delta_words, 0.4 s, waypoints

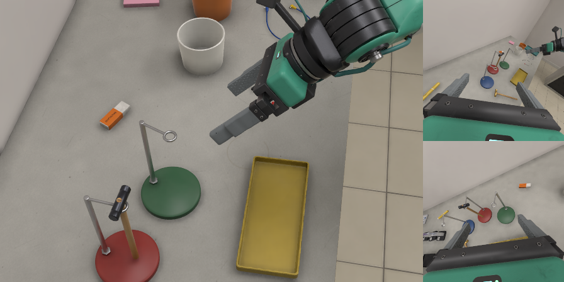R -1 658 555, -74 67 -4, 20 28 94, 110. L -90 575 128, -29 48 83, 92 -10 38, 110. Camera 888, -3 80 61, 100 4 0

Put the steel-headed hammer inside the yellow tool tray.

R left 46 down 9 near 43 tipaway 5 cw 1 tipright 3 L right 0 tipaway 0
